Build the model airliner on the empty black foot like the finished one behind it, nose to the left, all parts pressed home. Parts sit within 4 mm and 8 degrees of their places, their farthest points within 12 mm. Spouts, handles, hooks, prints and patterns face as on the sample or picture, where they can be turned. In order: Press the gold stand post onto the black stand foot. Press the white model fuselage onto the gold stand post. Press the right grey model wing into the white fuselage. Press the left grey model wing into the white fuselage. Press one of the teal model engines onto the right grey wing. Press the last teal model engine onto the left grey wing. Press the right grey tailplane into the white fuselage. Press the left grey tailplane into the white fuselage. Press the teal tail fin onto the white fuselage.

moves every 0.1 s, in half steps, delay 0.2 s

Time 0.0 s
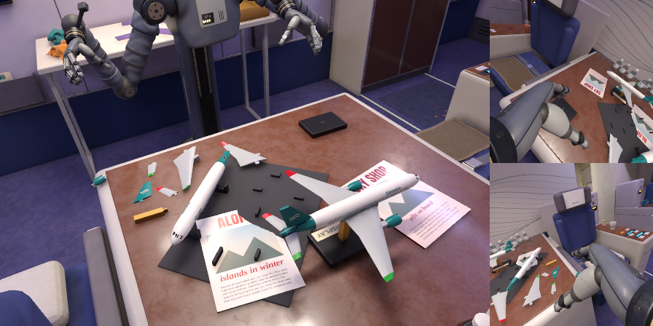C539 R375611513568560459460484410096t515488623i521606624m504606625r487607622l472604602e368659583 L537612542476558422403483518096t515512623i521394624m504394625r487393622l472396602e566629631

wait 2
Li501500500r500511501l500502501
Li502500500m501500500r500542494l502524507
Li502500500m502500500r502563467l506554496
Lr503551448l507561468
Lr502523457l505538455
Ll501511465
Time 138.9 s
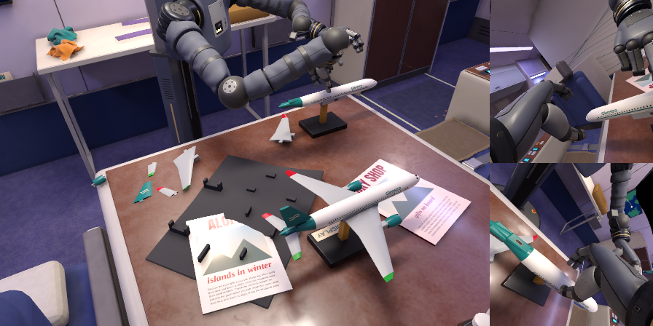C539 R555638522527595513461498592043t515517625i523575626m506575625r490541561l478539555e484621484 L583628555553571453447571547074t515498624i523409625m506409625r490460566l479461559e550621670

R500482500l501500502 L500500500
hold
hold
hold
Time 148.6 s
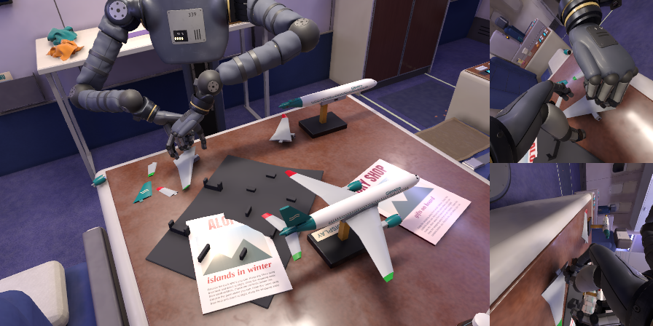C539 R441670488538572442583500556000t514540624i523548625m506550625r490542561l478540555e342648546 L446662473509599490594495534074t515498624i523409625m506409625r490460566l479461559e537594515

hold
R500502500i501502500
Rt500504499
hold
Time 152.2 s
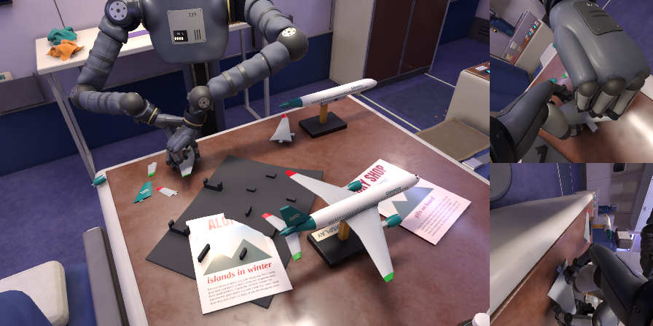C539 R441672488538572442583500556000t514540624i523547625m506550625r490541560l479540555e342649547 L442674473515599494594488533047t515487625i524422625m506426626r490460566l479461559e528599511

Lt501483498i500505499m500508498r500500497l501500497
Lt501483497i499507499m500508498
Lt501484498i499510499m500509498r500500497l501499497
Lt501486498r500500497l500500497
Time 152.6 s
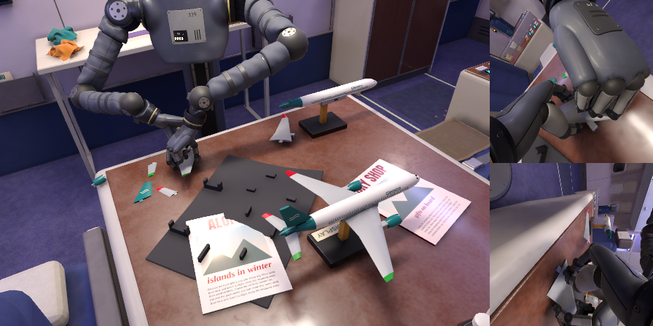C539 R441672488538572442583500556000t514540624i523547625m506550625r490541560l479540555e342649547 L442674473515599494594488533042t515482624i524423625m506429625r491460564l479461558e528599511

hold
Lr500500497l500500498
hold
Lt501485497r499499497l500499498
Rt501505499
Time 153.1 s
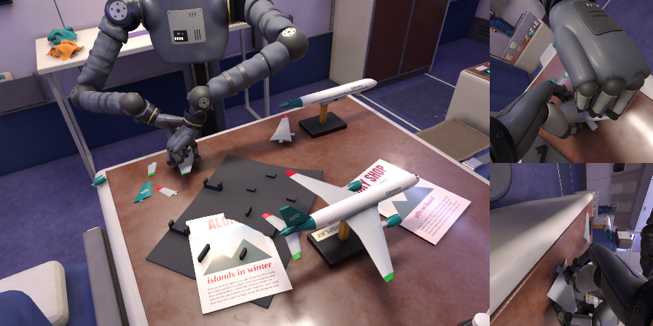C539 R441672488538572442583500556000t514540624i523547625m506550625r490541560l479540555e342649547 L442674473515599494594488533040t515482624i523423625m506430625r491460560l479461554e528599511

R500492504
R500484509 Lr500499499l500499499
R499472515
R499462520
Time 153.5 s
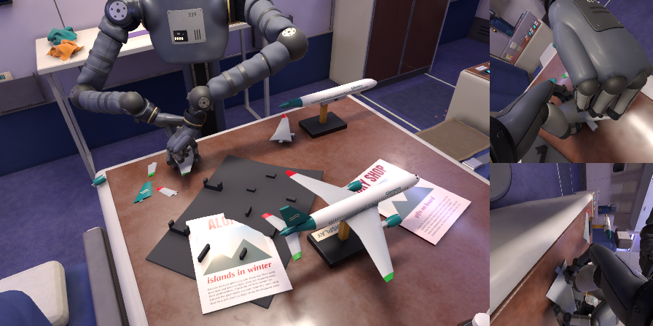C539 R441671489538572442583500556000t514540624i523548625m506550625r490541560l479540555e342649547 L442674473515599494594488533039t515481624i523423625m506430625r490459557l479460552e528599511

R498452526 Lr500499499l500499499
R499450529 L503498499
R498458526 L502492501
R499470520 L500482500
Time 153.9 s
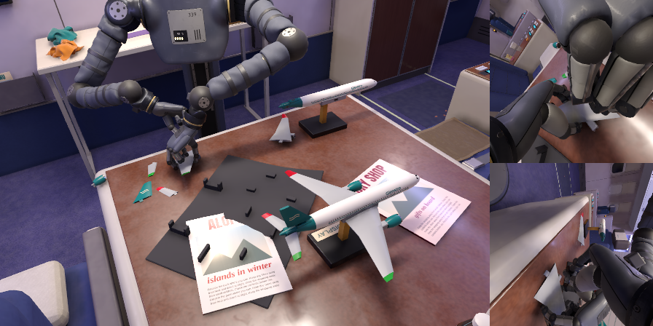C539 R440662494538572442583500555000t514540624i524548625m506550625r490541560l479540555e340647546 L442674473515599494594488533039t515481624i523423625m506430625r490458556l478458551e528599511

L498476499
R501494503 L498476499t500491499i500508499m500503499r500499500
L500482500
L500486500
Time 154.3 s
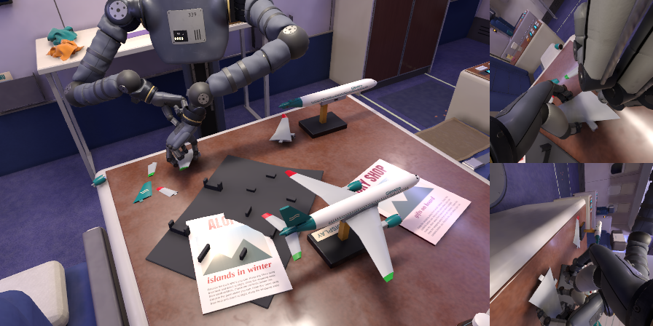C539 R440657497538572442583500555000t514540624i524548625m506550625r490541560l479540555e338645546 L442671473515599494593488533039t515481624i523423625m506431625r490458556l478458551e529598511

Li499507499
hold
hold
L500486500
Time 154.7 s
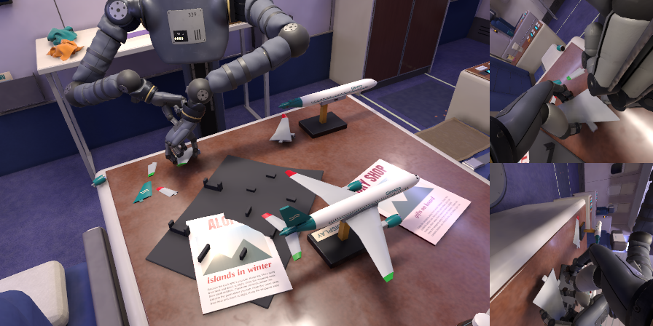C539 R440657497538572442583500556000t514540624i524548625m506550625r490541560l479540555e338645546 L442669473515599494593488533040t514482624i524423625m506431625r490457556l478458551e529596511

L500472500
L500476500
hold
hold
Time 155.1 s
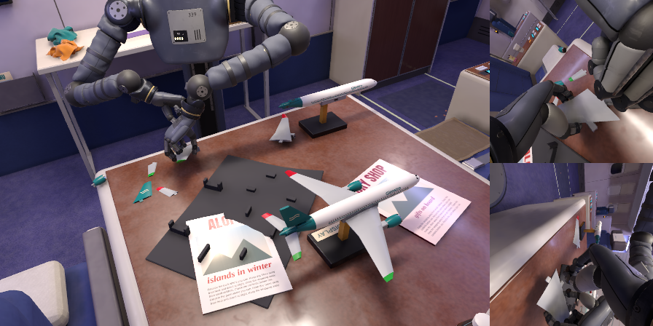C539 R440657497538572442583500556000t514540624i524548625m506550625r490541560l479540555e339645546 L442665473515599494594488533039t514482624i524423625m506431625r490457556l478458551e529595511

Lt502490499
B500500499
B500500494
B500500483
B500500470
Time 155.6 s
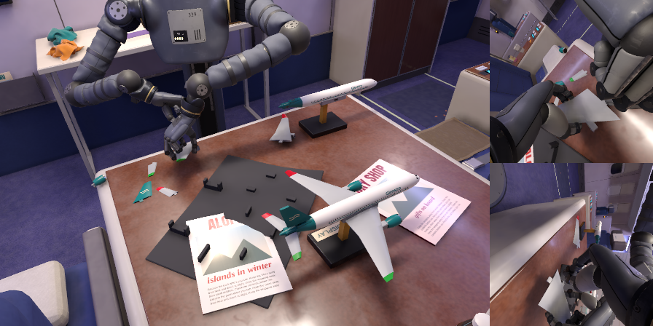C539 R440657497538572442583500555000t514540624i524548625m506550625r490541560l479540555e338645546 L442665473515599494594488533040t515482624i524423625m506431625r490457556l478458551e529594511

R497500501 L497500501 B500500458
B500500448
R497500501 L497500501 B500500439
B500500432
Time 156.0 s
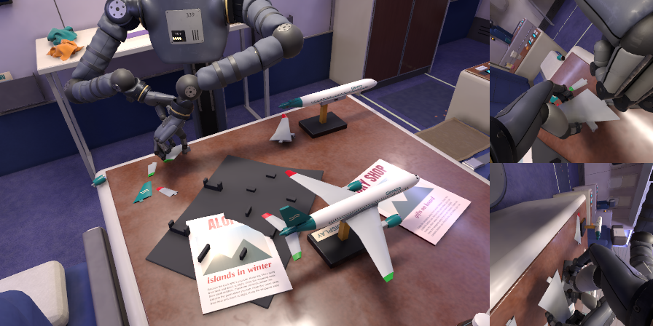C539 R432657497534572440587500549000t514540624i524548625m506550625r490541560l479540555e334645554 L432665473514599493596488526040t515482624i524423625m506431625r490457556l478458551e522594505

B500500427
L499498502 B500500424
L499498502 B500500422
L499498502498500499500 B500500421
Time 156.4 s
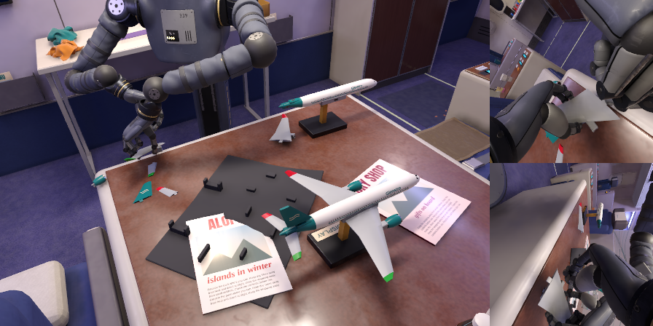C539 R411657501521572434595500531000t514540624i524548625m506550625r490541560l479540555e327645576 L406665478513599490599488506040t515482624i524423625m506431625r490457556l478458551e501594491

B500500423
B500500428
B500500435
B500500442
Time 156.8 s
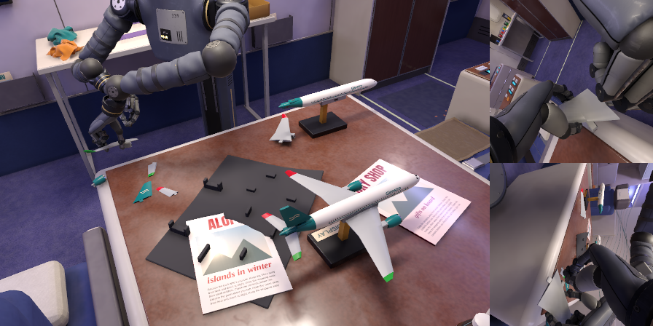C539 R388657511505572431600500508000t514540624i524548625m506550625r490541560l479540555e323645603 L378665489511599487598487483040t515482624i524423625m506431625r490457556l478458551e473594480

L501500498 B500500451
L501500498 B500500462
L503500499 B500500474
R503500499 B500500486
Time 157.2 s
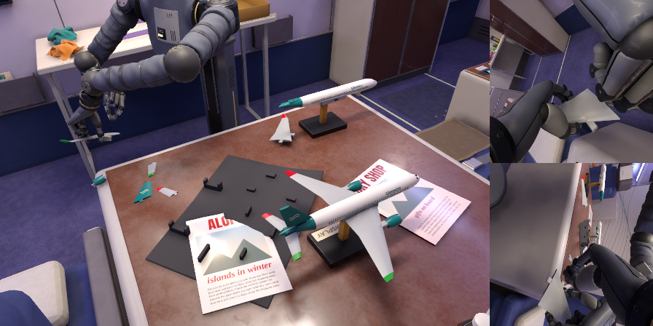C539 R373657522493572431600500490000t514540624i524548625m506550625r490541560l479540555e325645624 L359665502508599485593487466040t515482624i524423625m506431625r490457556l478458551e450594476

R504500497 L504500497
B500500500
B500500498
B500500496
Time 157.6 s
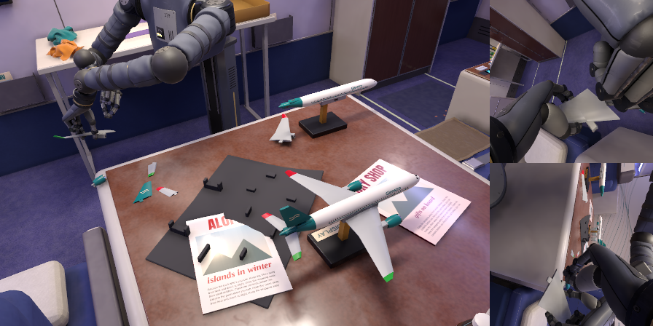C539 R369657525490572431599500485000t514540624i524548625m506550625r490541560l479540555e327645630 L354665506507599485591487462040t515482624i524423625m506431625r490457556l478458551e444594476

B500500494
B500500492
B500500490
B500500489
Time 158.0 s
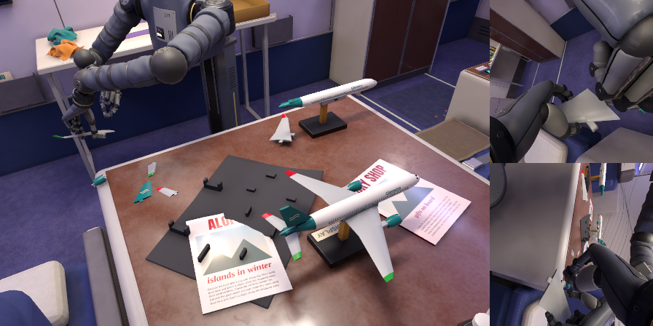C539 R368657526489572432599500484000t514540624i524548625m506550625r490541560l479540555e327645631 L353665507507599485591487461040t515482624i524423625m506431625r490457556l478458551e443594476

B500500489
B500500488
Li500508499m500502500 B500500486
B500500485
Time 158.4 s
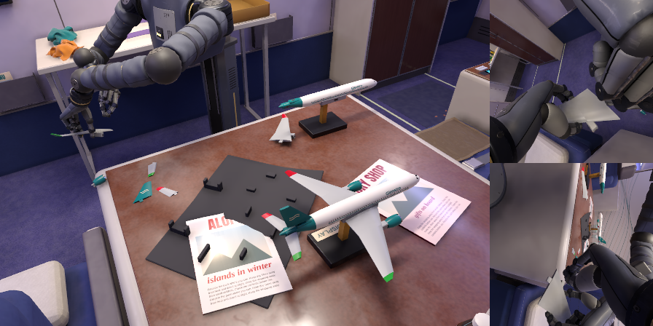C539 R366657528487572432598500481000t514540624i524548625m506550625r490541560l479540555e328645634 L350665510507599484590487458040t515482624i524423625m506431625r490457556l478458551e439594476

B500500484
B500500484
B500500483
B500500483
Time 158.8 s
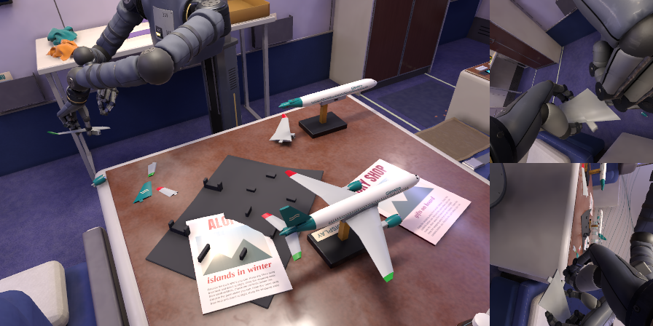C539 R363657532484572433597500477000t514540624i524548625m506550625r490541560l479540555e329645639 L347665514506599484588487454040t515482624i524423625m506431625r490457556l478458551e434594476

B500500482
B500500482
B500500482
B500500482
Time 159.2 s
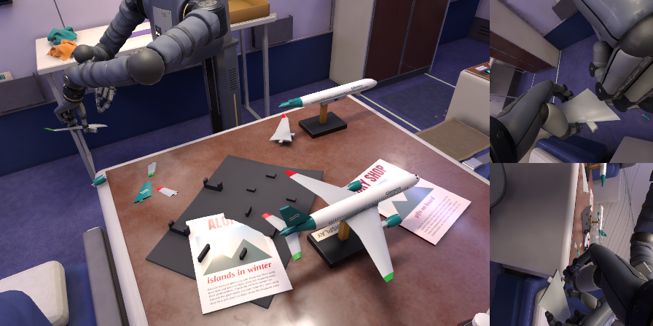C539 R359657536480572434596500472000t514540624i524548625m506550625r490541560l479540555e331645645 L342665519505599484586487450040t515482624i524423625m506431625r490457556l478458551e427594476

B500500482
B500500483
B500500483
B500500484
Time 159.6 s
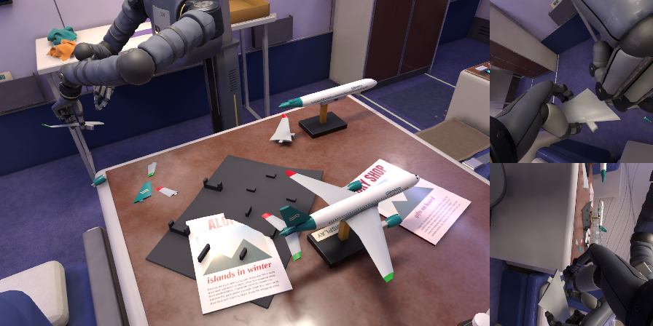C539 R356657540477572435594500467000t514540624i524548625m506550625r490541560l479540555e334645651 L338665524504599484583487445040t515482624i524423625m506431625r490457556l478458551e420594477

B500500484
B500500486
B500500486
B500500488
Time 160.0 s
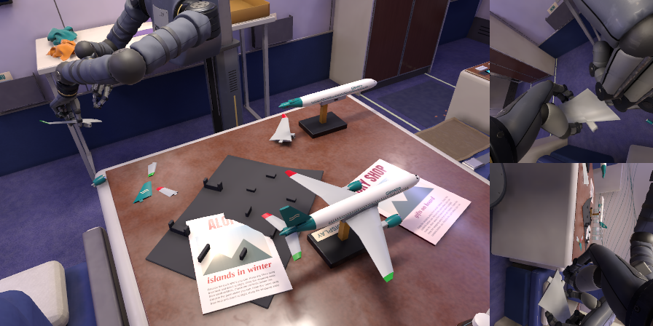C539 R353657544474572436593500462000t514540624i524548625m506550625r490541560l479540555e336645656 L334665529503599483580487441040t515482624i524423625m506431625r490457556l478458551e414594478

Lt503490499 B500500489
B500500490
B500500491
B500500492
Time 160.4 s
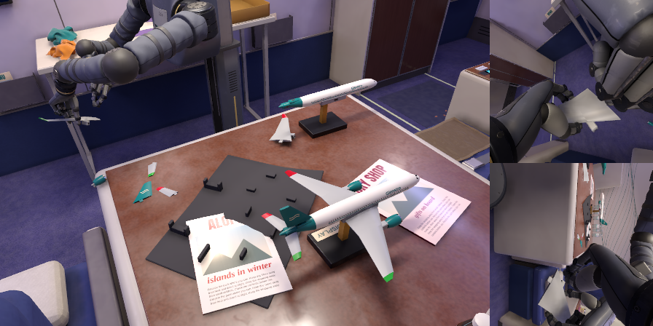C539 R351657548471572437591500459000t514540624i524548625m506550625r490541560l479540555e338645660 L331665533503599483578487438040t515482624i524423625m506431625r490457556l478458551e410594480

B500500494
Lt500490499 B500500496
B500500498
hold
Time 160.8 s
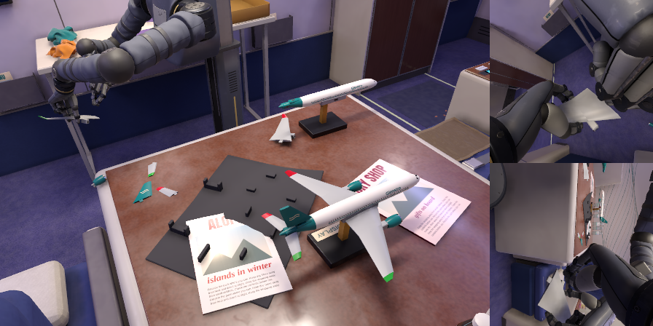C539 R349657550470572438590500457000t514540624i524548625m506550625r490541560l479540555e340645662 L330665536502599483576487436040t517482624i524423625m506431625r490457556l478458551e407594480

hold
hold
hold
hold
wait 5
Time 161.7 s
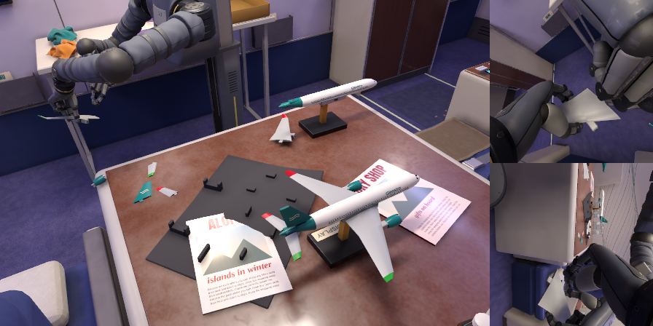C539 R349657550470572438590500456000t514540624i524548625m506550625r490541560l479540555e340645663 L329665536502599483576487436040t516482624i524423625m506431625r490457556l478458551e406594480

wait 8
B492500504
B478500510
B462499518
B451499523
B447499524
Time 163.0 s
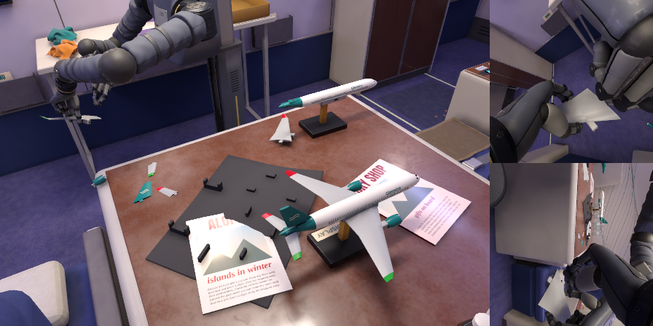C539 R352657551471572438590500457000t514540624i524548625m506550625r490541560l479540555e342645664 L332666537503599484577487437040t516482624i524423625m506431625r490457556l478458551e411594482

B450499522
B459499519
B474500512
B490500505
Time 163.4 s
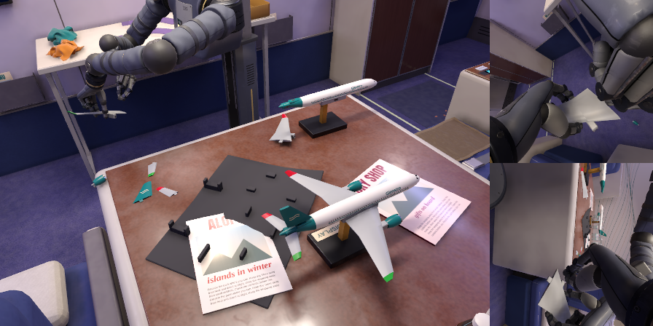C539 R375656557475572435593500464000t514540624i524548625m506550625r490541560l479540555e356645668 L356665542503599483581487442040t516482624i524423625m506431625r490457556l478458551e437594492

B500500506
B502500514
B502500525
B501500535
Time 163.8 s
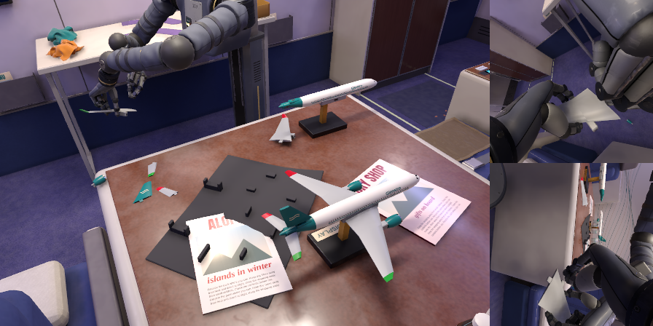C539 R382657559476572435594500466000t514540624i524548625m506550625r490541560l479540555e360645670 L363665543504599483582487445040t516482624i524423625m506431625r490457556l478458551e446594496

L503498499 B501500544
R501500498 L501500498 B501500551
L501500498 B502500558
B503500565
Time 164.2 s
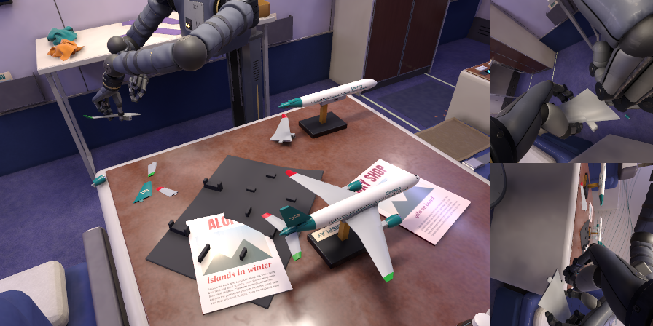C539 R387657551483572433597500475000t514540624i524548625m506550625r490541560l479540555e355645659 L371665533506599484587487453040t516482624i524423625m506431625r490457556l478458551e457594494

R503500499 L503500499 B503500571
B502500575
B502500578
L502498501 B503500581
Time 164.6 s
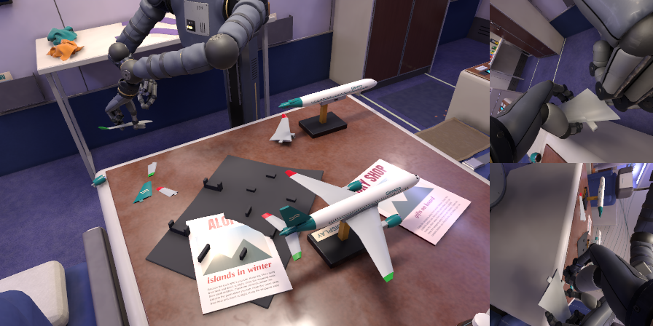C539 R402657536496572431600500494000t514540624i524548625m506550625r490541560l479540555e350646636 L389665516509599485595487470040t516482624i524423625m506431625r490457556l478458551e481594494

B503500583
B503500583
B503500582
B503500580
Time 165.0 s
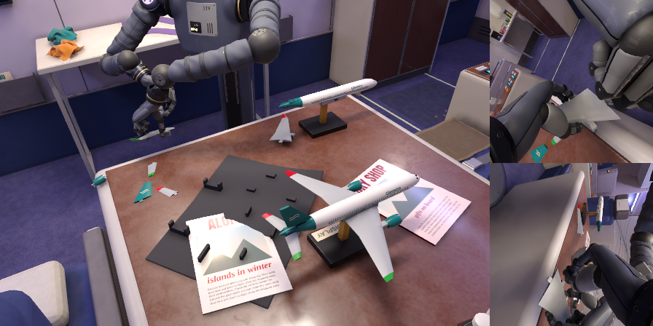C539 R423657522512572432598500518000t514540624i524548625m506550625r490541560l479540555e349646607 L415665499512599488599487493040t516482624i524423625m506431625r490457556l478458551e510594500

B503500577
B502500572
B502500567
B502500561
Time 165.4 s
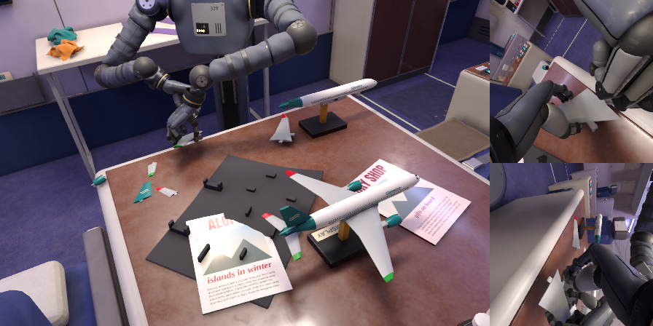C539 R447657514528572437591500541000t514540624i524548625m506550625r490541560l479540555e355646579 L445665490514599491598487517040t516482624i524423625m506431625r490457556l478458551e537594513

B502500554
L498500499 B502500545
B502500537
B501500528
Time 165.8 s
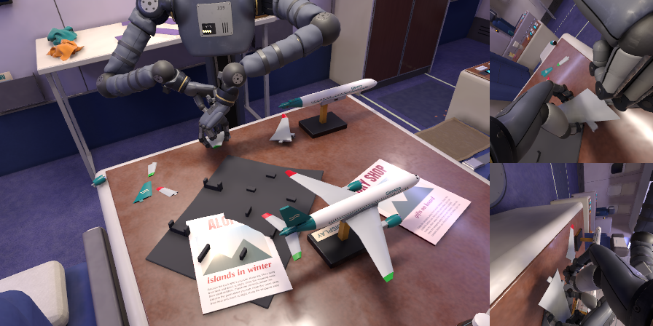C539 R467657511539572443582500557000t514540624i524548625m506550625r490541560l479540555e364646558 L469665487516599494593487535040t516482624i524423625m506431625r490457556l478458551e555594527

L497498501 B500500519
R497498501 B500500508
L497498501
hold
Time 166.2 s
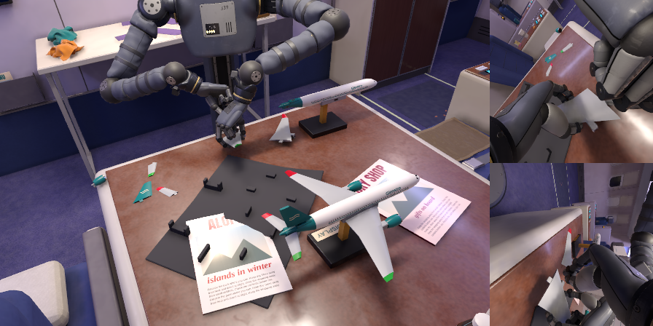C539 R476657511544572447577500564000t514540624i524548625m506550625r490541560l479540555e370646549 L481665488516599495589487543040t516482624i524423625m506431625r490457556l478458551e563594535

hold
R500500500 L500500500
hold
hold
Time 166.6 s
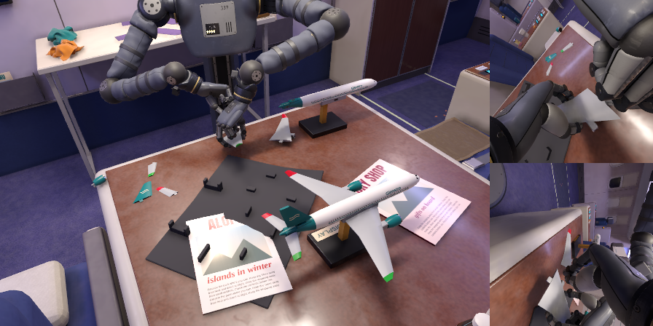C539 R476657511544572447577500564000t514540624i524548625m506550625r490541560l479540555e370645549 L480665488516599495589487543040t516482624i524423625m506431625r490457556l478458551e563594535

R513498504501502498500t501504499i501504501 L513498500
R531496509504506496500t501502499i501505501m500501500r500500502l500500501 L530496502502502501500
R558494518508508493500t500498500i502507501m500504500r500498503l500500502 L556494503504504504500
R578492523509512491500t500497500i501507501m500505500r500498504 L578492505506504505500
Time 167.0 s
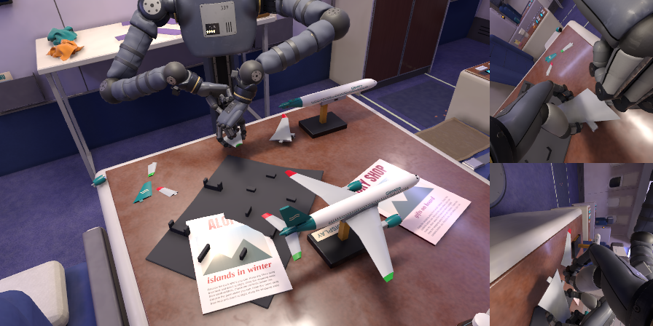C539 R477657512544572447577499564000t514540624i524548625m506550625r490541560l479540555e370646549 L481665488516599495589487543040t516482624i524423625m506431625r490457556l478458551e564594535

R593488528510514489500i501508501r500499503l500500502 L595490502508506506500
R603488531511514487500i501509501l500500502 L604490502509506504500e561498548
R605488532511512487500i501508501r500501502 L606490503509506504500e557500551
R605488532509510487500t501500500i501506500m500501500l500500502 L605488505508506506500e554504553
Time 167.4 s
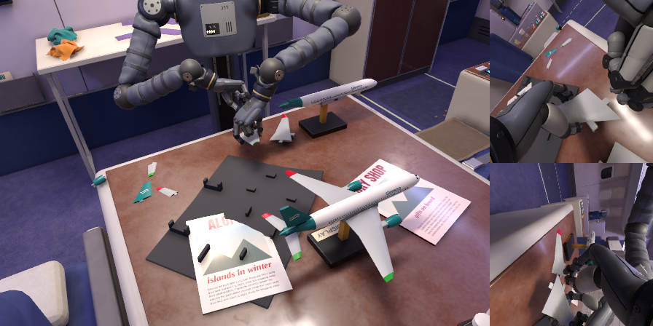C539 R492655516545573448582490557000t514538624i524551626m506555625r490540564l478540557e384652547 L496663489513599499591489540040t516482624i524423625m506431625r490457556l478458551e575595543

R605488532507506486500i501505500 L605490505508506506500e545506549
R604488534506504487500i501505500 L606490503509506504500e538506545
R603488531506502487500i501505500 L606490503509506504500e531504540
R603488531504502487500i501504500 L605490505508508506500e527500536
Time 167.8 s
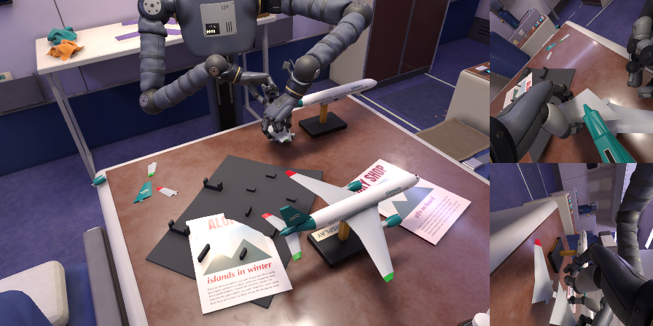C539 R515653523548572450584479550003t515537624i524554627m506556625r490540566l478540559e405659549 L519661490509600504593491535040t516482624i524423625m506431625r490457556l478458551e586595554

R603488531503498486500i501504500l501499500e572492495 L603488504510508507500
R601488530501496485500i501504500e554472467 L603484504512510508500
R591492523500494487500i501504500e546462456 L604480507515512510500
R581494518501494489500i501505500e543460459 L598478509519514512500t500489498i498508498m500501500
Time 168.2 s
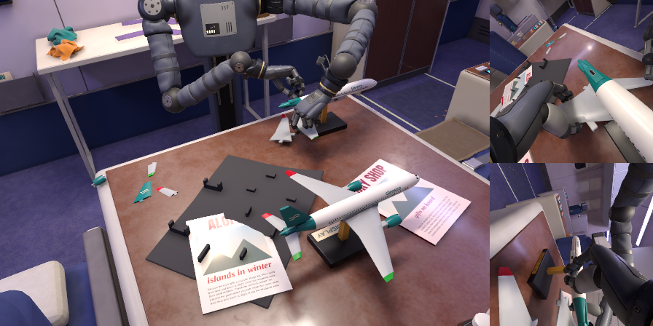C539 R538650530554569452582469548003t515538624i524554627m506556625r490541566l478539560e424660551 L541659491504599510595493530040t515482624i524423625m506431625r490457556l478458551e592596562

R559494507500496491500i501505500e530462461 L586480511517514511500t500488498i498509499m500502500
R537496498i501505500e518468464 L570482512515512510500t501486497i499510498m500503499
R517500493i500504500e505476471 L542488514511508505500m500504499
R506500492501498498500i500504500e499482479 L520492514506506501500t502485498i499512498m500506499
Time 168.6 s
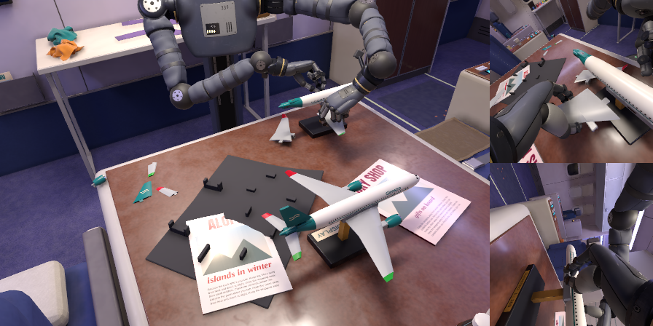C539 R555648534561565454578463551003t515538624i524554627m506556625r490540566l479539559e434652543 L562655494497598521598499520039t515481624i523423625m506431625r490457556l478458551e592596562

Ri501504500e497490487 L507496512t502488499i499511499m500504500
Ri501504500 L500498509t502491499i499510499m500502500
R500500500i501505500 Lm500501500
Ri501505500
